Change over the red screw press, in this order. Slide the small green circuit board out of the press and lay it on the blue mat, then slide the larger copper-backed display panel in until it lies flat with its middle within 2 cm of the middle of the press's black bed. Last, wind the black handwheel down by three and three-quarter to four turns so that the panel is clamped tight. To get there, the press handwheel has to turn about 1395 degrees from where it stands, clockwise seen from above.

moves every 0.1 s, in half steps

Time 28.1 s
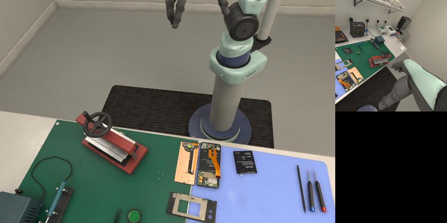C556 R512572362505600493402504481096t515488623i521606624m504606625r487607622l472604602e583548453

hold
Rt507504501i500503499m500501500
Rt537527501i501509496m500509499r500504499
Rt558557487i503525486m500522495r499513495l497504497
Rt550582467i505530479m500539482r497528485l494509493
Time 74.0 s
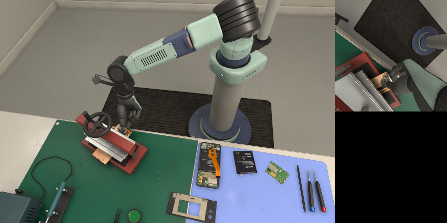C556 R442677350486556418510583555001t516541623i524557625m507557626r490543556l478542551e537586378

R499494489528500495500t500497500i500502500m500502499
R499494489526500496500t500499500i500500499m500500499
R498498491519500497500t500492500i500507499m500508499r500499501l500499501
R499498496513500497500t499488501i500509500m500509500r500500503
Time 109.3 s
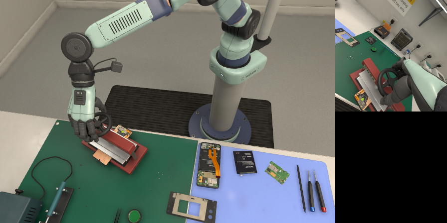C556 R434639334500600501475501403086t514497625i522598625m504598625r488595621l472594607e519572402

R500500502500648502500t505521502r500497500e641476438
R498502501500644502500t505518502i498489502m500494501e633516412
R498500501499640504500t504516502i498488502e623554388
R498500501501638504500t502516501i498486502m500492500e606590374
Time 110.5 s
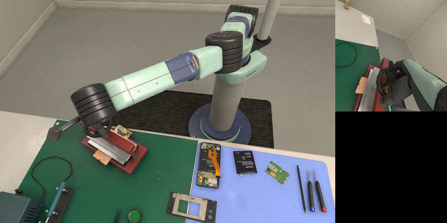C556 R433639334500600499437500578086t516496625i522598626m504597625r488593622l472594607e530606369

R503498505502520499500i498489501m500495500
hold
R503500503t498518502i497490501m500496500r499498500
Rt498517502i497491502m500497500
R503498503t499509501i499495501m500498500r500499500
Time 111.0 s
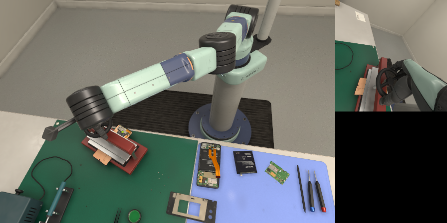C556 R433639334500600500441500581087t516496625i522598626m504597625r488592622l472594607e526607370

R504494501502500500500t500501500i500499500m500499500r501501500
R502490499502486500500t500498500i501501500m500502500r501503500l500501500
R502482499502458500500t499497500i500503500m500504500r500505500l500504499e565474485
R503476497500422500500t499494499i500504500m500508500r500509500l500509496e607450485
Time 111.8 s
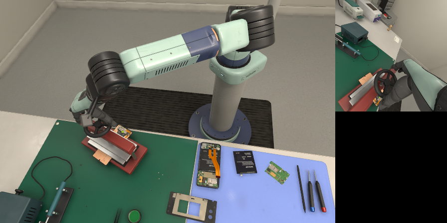C556 R433634334501600500400501510096t515488623i521603625m504606625r488606622l473602603e547591372

R504508501499354504500l499502499e487366610
R504512499499362504500l499502499e448386619
R504516501497376503500e423416611
R502516499497396503500t500504501i500496500m500492500r500493500l500496502
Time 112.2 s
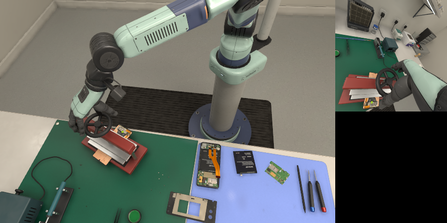C556 R434637334500600501420501440096t515489623i521603625m504605625r487606622l472604603e542572389

R502514499497432503500m500490500r500491500l500497502
R500510498t500507501i500501500m500496500r500496500
R502508499498490500500t500505500i500503499m500502500r500497500l500499501
R502506500500508500500t500503501i500501500m500499500l500497502
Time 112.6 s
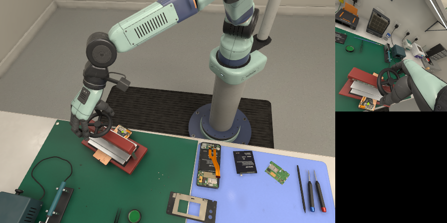C556 R434638334499600500435499424091t515496625i521602625m504602625r487598622l472600605e535568396

R500504500500536498500t500510502i500496501m500495500
R498504500500566498500t500519502i500491502m500492500
R498502500500598498500t501522502i499489503m500492501e579560406
R498500500500620500500t502521501i499488502m500491500r500499500l500499500e585594383
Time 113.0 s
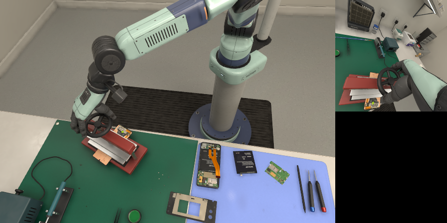C556 R434639334501600500412500453087t515499626i522601626m504601625r487597622l472597606e542571389

R498500500501636502500
R496498501501646502500
R496498501503652503500i498488503
R498498501503650503500
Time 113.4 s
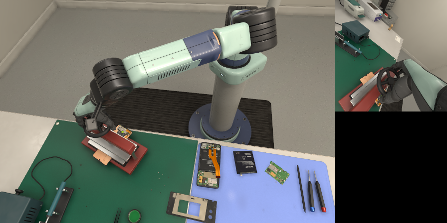C556 R434639333500600500404501530086t516499626i523601626m504600625r487596622l472596606e548592371

R497498503504638501500
R499500504502616500500
R500500506502578499500
R503500505502542499500
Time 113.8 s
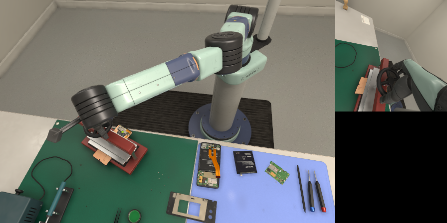C556 R433639333499600501438499578087t517498625i523601626m504599625r487596622l472596606e530606369

R503500505
Rt497522501i497489502
hold
hold
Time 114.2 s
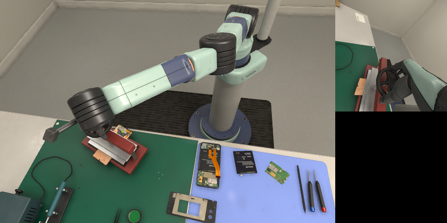C556 R433639334499600501441499581087t518498625i523600626m504599625r487596622l472596606e526608370

R501498502499500498500t498511501i499495501m500497500
R500494502497496497500t500501500i500501500m500501500
R500486500497470497500t500498500i500502499m500503500r500502500l500501500e541480492
R500478500499438498500t500497500m500505500r500505500l500503499e584458486
R502474499499400498500l500503499e619430493
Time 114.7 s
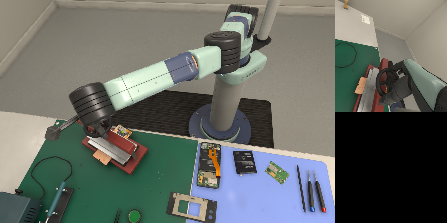C556 R433637334500600500431500573091t518494625i522600626m504602625r487598622l472598606e531605369

R502478500500374500500
R504486501500356500500t500499500i500504499m500502500r500502500l500502499
R504494501500350502500t499497499i500506498r500504500l500506496
R504500501500350502500t498497499i499505498r500504500l500507496e508364601
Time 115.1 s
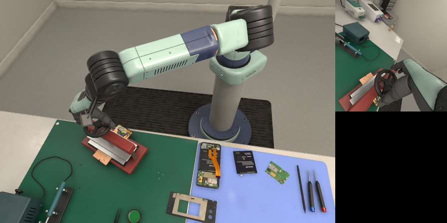C556 R433634333502600500400502508096t519491624i522601626m504605625r487603622l472601604e547588374

R503502503499354504500t497499499
R504500499499354504500l500503498
R502496499497356503500t499499500i500505499l500499500
R502494499495354503500l500498501e378466600
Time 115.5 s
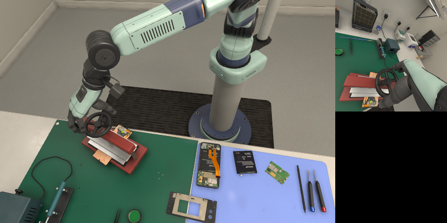C556 R434636334502600503425503434096t516490623i521601626m504605625r487605622l472606601e538570392

R500490498496350501500e369506572
R500494500496348501500l500497502e358542547
R498500501494348500500l500498502e351578527
R497510503494360499500l500499501
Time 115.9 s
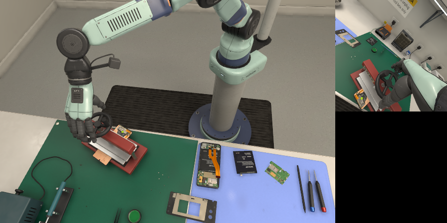C556 R434635334499600503498503400096t515489623i521604625m504605625r487605622l472603603e517574401

R497518505494378499500t500505501i500496501m500496500r500498500l500499501
R499518506497414497500t500508501i500492501m500495500r500496500l500496502
R499516506m500495500
R499510504t499501500i500496500m500495500r500496500l500498501
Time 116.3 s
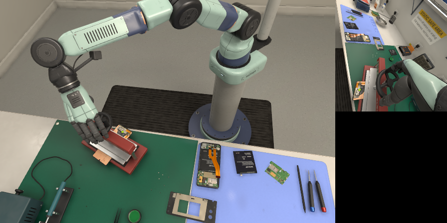C556 R434638334499600501551501414090t516494624i521598625m504601625r487602622l472599605e500589401

R500506500498500500500t499504501i500499500m500499500r500493500l500496502
R500502500498522500500t500514502i499495501m500498500
R500500500500550500500t501523503i499491502m500496501
R500500498500582500500t502524502i499489502
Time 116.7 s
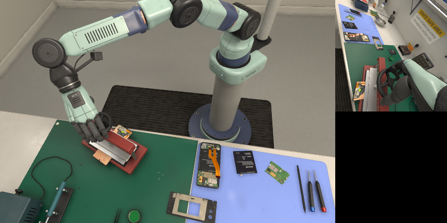C556 R434639334500600500544500410087t514496624i521598625m504599625r487595622l472596607e503586402

R501500496500608500500i499487501m500494500r500498500e612404499
R501502496500626502500t503525501i499486501l500499500e629410489
R501502496500634502500e634428476
R500500498500638502500t504525501i499488501e633452461
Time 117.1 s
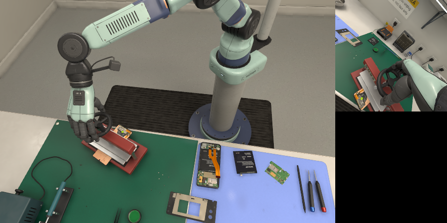C556 R434639334500600501482501402086t514496624i522597625m504598625r487594622l472594607e521572401

R500502500500638502500t505523501i498489501e630484440
R498502500500640502500t505520502i498489502r500498500e627518414
R498500500500638502500t505517502i498490502m500495501e618554391
R498500500501638502500t503515502
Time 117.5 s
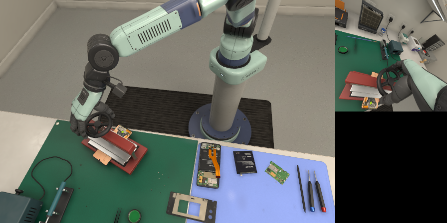C556 R434639334502600501419502442086t516498625i521599625m504599625r487594622l472594607e540572389

R499500498501638502500i499487502
R499500498501640502500t500519501i499485502m500494500r500498500
R498498500503640505500t500522501i498484502r500497500
R500500500503628505500i498484502m500494500
